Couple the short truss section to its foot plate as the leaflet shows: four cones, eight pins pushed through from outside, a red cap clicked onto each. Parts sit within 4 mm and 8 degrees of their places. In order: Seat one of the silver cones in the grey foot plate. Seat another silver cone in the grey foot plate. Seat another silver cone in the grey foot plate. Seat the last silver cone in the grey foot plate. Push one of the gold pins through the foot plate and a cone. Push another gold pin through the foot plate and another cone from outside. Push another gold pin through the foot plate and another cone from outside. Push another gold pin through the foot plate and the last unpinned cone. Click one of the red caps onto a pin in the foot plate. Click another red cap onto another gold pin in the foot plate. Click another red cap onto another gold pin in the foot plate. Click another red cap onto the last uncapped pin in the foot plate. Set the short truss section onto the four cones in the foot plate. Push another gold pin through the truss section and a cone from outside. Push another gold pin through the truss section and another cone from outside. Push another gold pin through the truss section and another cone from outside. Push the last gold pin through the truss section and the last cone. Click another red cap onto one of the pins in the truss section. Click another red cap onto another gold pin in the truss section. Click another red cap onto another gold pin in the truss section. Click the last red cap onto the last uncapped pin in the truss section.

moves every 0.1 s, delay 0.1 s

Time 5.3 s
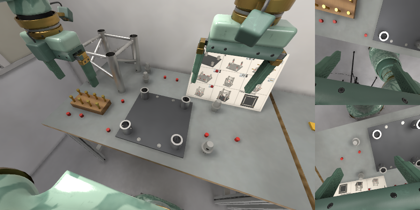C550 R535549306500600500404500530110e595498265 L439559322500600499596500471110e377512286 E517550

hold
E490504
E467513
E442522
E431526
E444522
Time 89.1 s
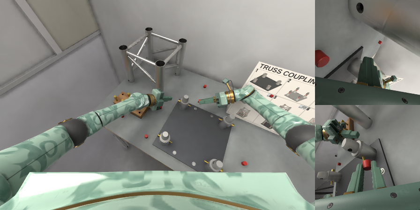C557 R553645342411544510539564566017e603587272 L520648357581543540525413543000e433595285 E500557

R488512490
R494505496
R498502498 L499499500
hold
hold
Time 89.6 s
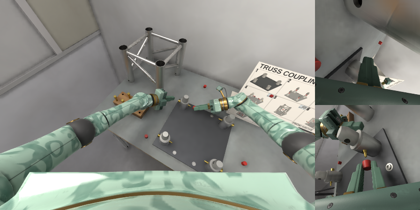C557 R550648340411544509539564566017e602589271 L521649357581543540525413543000e435595285 E500557

R497499502500499501500 L503500497
R493499504500498501500 L506501495
R491500504 L508501494
R492500504 L508500495
R493499504 L507499495
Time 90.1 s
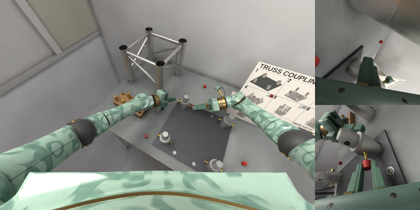C557 R547648341410544508537565567017e599589273 L524649356581544540525413543000e436595285 E500557

R494499503 L507500495
L506500496
R499500500 L506500497
hold
L503500498500500500500
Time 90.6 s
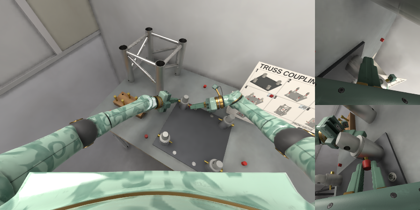C557 R545648342410544508537565567017e598589274 L527650354580544541525413543000e437595285 E500557

hold
hold
R498500501 L505499498
R495500502 L507499497
R494500502 L507499496
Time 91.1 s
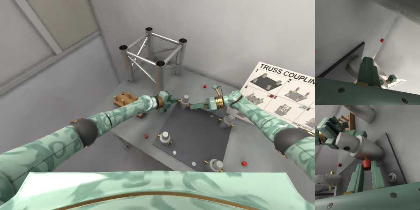C557 R545648343410544508537565567017e598589275 L527650354580544541525413543000e438595285 E500557

R493501502
R491501503
R489501503
hold
hold
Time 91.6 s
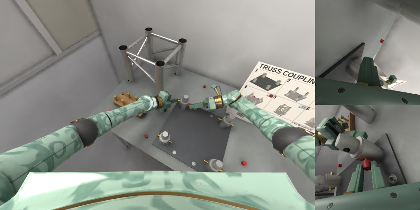C557 R544648343410544507537565566017e597590275 L526650355579544542525413543000e437595285 E500557

R496501501 L505498496
R499500500 L500497497
R502499499 L496497499
R503499498 L494498502
R503499499 L495499502
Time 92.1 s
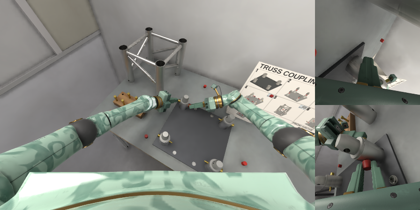C557 R544648343410544508537565567017e598589275 L525649355580544541525413543000e436595285 E500557

hold
hold
hold
R502499499500500500514
hold
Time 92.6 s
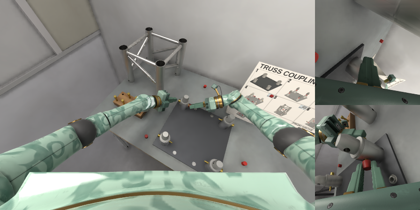C557 R544648343410544508537565567031e598589275 L525649355580544540525413543000e436595285 E500557

hold
hold
R504499498 L496500502
R511497496 L491499505
R518493495502499499511 L488496502
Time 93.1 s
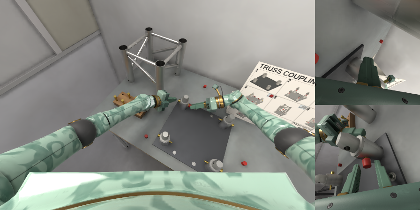C557 R548647342410544508537564567031e599589274 L522649356580544540525413543000e436595284 E500557

R522489495504498497500 L488491496499502499500e479494505
R525482496509494493500 L488483484496506497500e470492505
R527475499516488488500 L487473471492512495500
R529470500520483485500 L485465462491513495500
R528469500522480484500e522475498 L482459460491511496500
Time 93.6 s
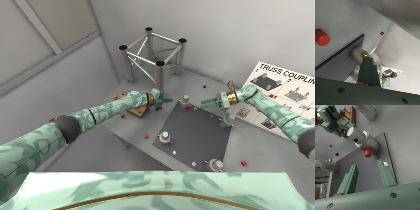C557 R562636341419559504532538587042e612580270 L515637344587542524526417549000e418590286 E500557

R527470500521478483500 L481461463492508498500
R526471499520477483500 L482464470494506499500
R526472499519476482500 L487472480496504499500
R526473498517476482500 L492480488498503499500
R527472499515475482500 L496488494
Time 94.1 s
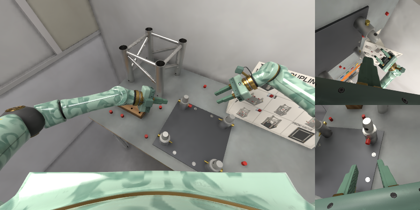C557 R575622341439579500500501600042e621566270 L508623333589542515529421554000e401579287 E500557

R528470499513474482500
R527470500510477484500
R524471501507482488500
R519476502504488493500
R513483502502494496500
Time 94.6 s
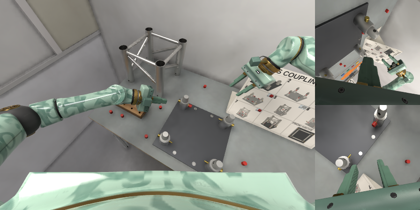C557 R588608341461592496463488592042e624554272 L507621333590542514529421553000e400579287 E500557

R507490502
R503495500
R500498500
hold
hold
hold
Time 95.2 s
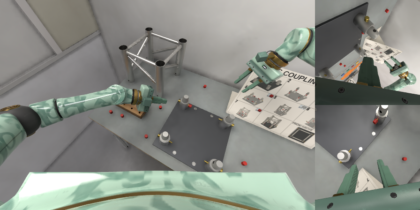C557 R590605342462593496461488591042e624552272 L507621333590542514529421553000e400579287 E500557

R500500499 L499500500
R500505500500499500500e500504501 L499505500e500508498
R500513500e501511502 L499513500e500521496
R500521500499500500500e502517502 L500521499499500500500e500531495
R500526500e503520501 L500526500e501534495
R500526500e503521501 L500526500e501533496
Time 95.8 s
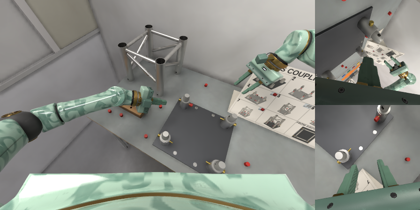C557 R590607339463593495461489591042e625552271 L507623330590542514529421554000e400583283 E500557

R500522499e503520501 L500522500e500529498
R500519499e503519500 L500519500e499526500
R500519500e503519500 L500519499e498525500
R500516500e504518500 L499516499e497524500
Re504512500 L499507500501500500500e497518500
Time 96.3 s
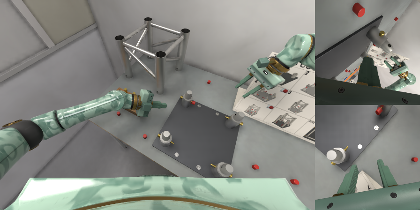C557 R590606335463593495461489591042e627551267 L507623326590542514529421554000e400586278 E500557

R500500499501500500500
hold
hold
hold
R497505506501498500500
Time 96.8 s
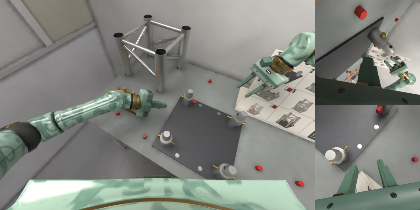C557 R590605335463593496460488591042e627550266 L507621326590542514529421553000e399587278 E500557

R495509513504496499500
R494513523511491495500
R494516531518485491500
R493516534521480487500
R493515533522478484500
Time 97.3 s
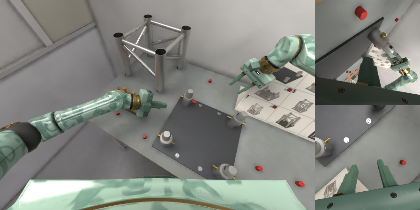C557 R587612347473596510441475577042e623553272 L507621326590542514529421553000e399587278 E500557

R493512531522477482500
R493511529521476482500
R492510529520475483500
R491511529519475483500
R491512530519476483500
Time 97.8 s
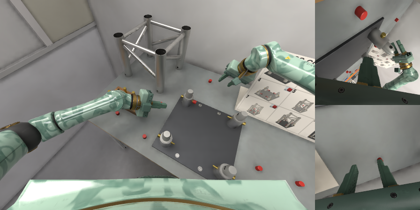C557 R582619365493591540406480528042e618557277 L507621326590542514529421553000e399587278 E500557

R490513531518477483500
R490515531515481484500
R492515529511486487500
R494512522507492491500e485504514
R497507514e489499511
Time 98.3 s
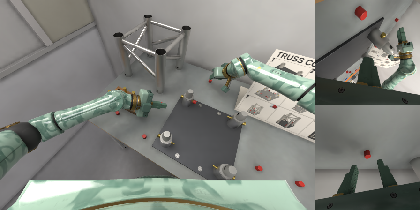C557 R578626379499583556400499500042e610562284 L507621326590542514529421553000e399586278 E500557

R499503507501499498500
hold
hold
hold
R500507502501500500500
R500515505
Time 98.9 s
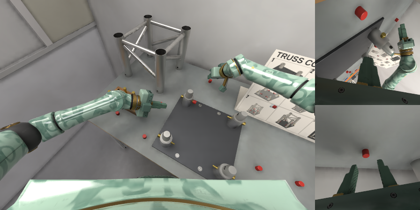C557 R578628380500582557400500499042e608563286 L507621326590542514529421553000e399587278 E500557

R501520507501501500500
R501519506e490505506
R500514504e492502506
R500508503e495502503
Re498502501
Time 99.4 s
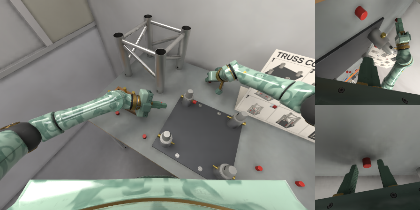C557 R578636383500582558400500500042e603565289 L507621326590542514529421553000e399587278 E500557

R500501500
hold
R500500499500500500460
R500499499500500500460
R500499500500500500470
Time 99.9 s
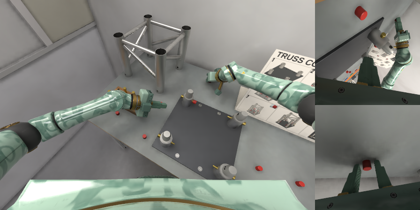C557 R578637383500582558400500500017e603565289 L507621326590542514529421553000e399586278 E500557

R500499500
hold
hold
R500492499 L496502491
R500482499500500501500 L490506481499500501500
R498471495500502503500 L481511465496500503500
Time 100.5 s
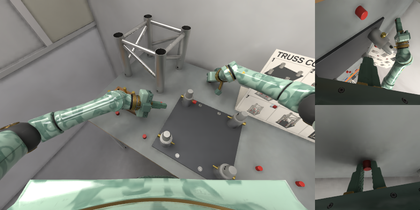C557 R578634383500582558400500500017e605564288 L505622322589543514529421554000e397586275 E500557

R495465490500504507500 L474515453493501504500
R489465479497509514500 L473515452493501504500
R484467469495515521500 L476514457494501504500
R481474463492519524500 L484510469
R480481460489521526500 L490506480498500501500
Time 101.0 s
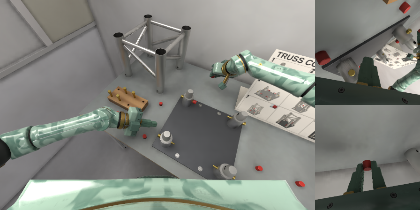C557 R573618373490583555404477518017e616557281 L494629302586549509535429561000e384583264 E500557

R479488461486522525500 L496503491
R479491461484523523500 L498501497
R480495462483523521500
R480496463482524521500
R481498464481524521500
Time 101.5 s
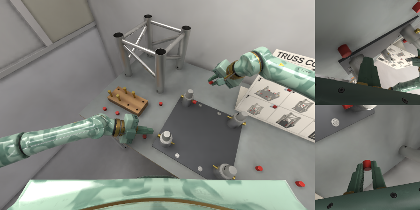C557 R563612353474588540436454562017e621557273 L492630298586550508535430562000e383583262 E500557

R481499465481523520500
R481501466482523520500
R481502467482523521500
R482502468482522521500
R481502468481522522500
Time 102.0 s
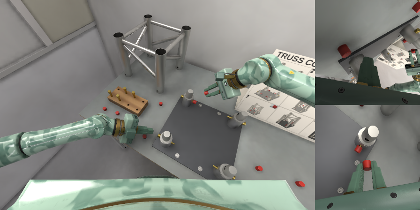C557 R553612335456586525487466593017e625560265 L492630298586550508535429562000e383583262 E500557

R481502469481520523500
R481502469481519523500
R481503468480518523500
R481504468479516523500
R480505466478515523500
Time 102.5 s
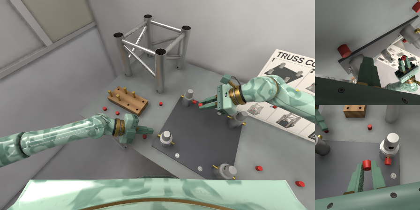C557 R542614317428568516531510595017e628564254 L492630298586550508535429562000e383583262 E500557

R479506464477514522500
R477508460475511521500
R476511458474509520500
R474515455474507516500
R473518454477506512500
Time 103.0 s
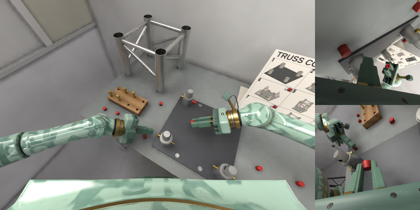C557 R531618298411545509536558573017e628570244 L492630298586550508535429562000e383583262 E500557

R475519460483503508500
R480518469490501505500
R485514478495500502500
R490510486
hold
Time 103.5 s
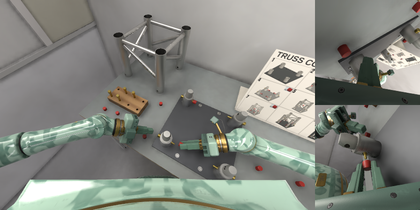C557 R520627281407536503532576556017e624578240 L492630298586550508535429562000e383583262 E500557

R499502498500500500500
hold
hold
R498498503 L504499497501501501500
R495497506500499500500 L507499495
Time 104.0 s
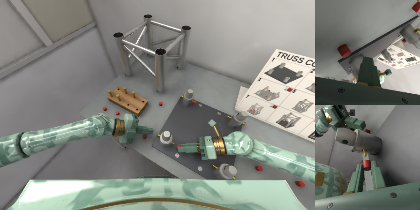C557 R519628281407537503532576556017e624578240 L492630298586550508535429561000e383583262 E500557

R493498506 L509499495
R493499505 L508499495
R493500503 L507499496
R494499503 L507500496
R496500502 L507501496
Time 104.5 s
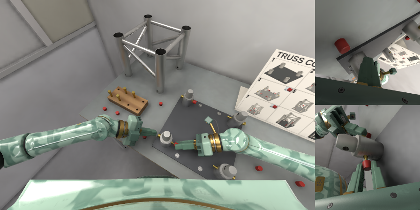C557 R516627283407536502531576556017e622581243 L496629296586550508536429561000e385586262 E500557

L506501497
L504500498
hold
L503499497
hold
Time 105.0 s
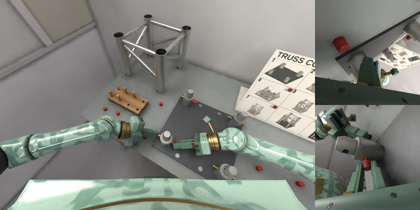C557 R515627283407536502531576556017e622581243 L498630295586551509536429561000e386586262 E500557

hold
hold
hold
R502500500
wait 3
R498500500 L505500497
R496500501 L506500497
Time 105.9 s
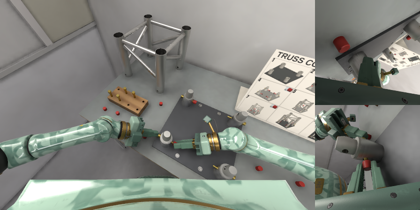C557 R515628284407536502531576556017e622581243 L497630295586551509536429561000e386587262 E500557

R495500502 L508500496
R494500502 L509500495
R492501503
R491501504500501500500 L508499494499501499500
hold
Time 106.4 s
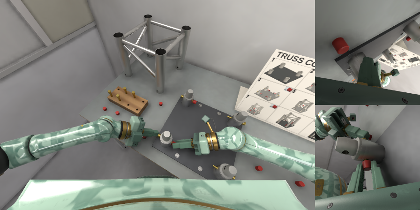C557 R514627284407537501531577556017e621582245 L498630296585552510536429561000e386587262 E500557

hold
R496501503 L506499494
R500500501 L503498495
R502500500 L500498498
R504499500 L497498500
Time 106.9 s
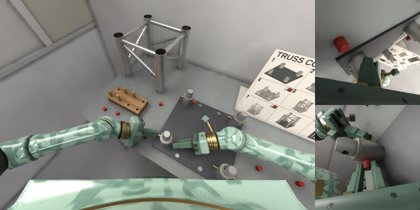C557 R514627284407537502531577556017e622581244 L497630295585551509536429561000e386586262 E500557

L495499502
L494499503
hold
hold
hold
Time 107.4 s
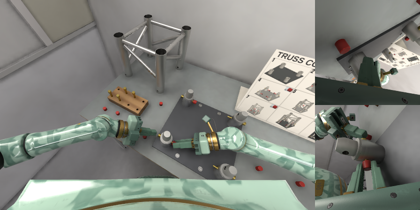C557 R514627284407537502531577556017e622581244 L495630296586551508536429561000e385585262 E500557

hold
hold
L501500499
hold
hold
hold
R503500499500500500514
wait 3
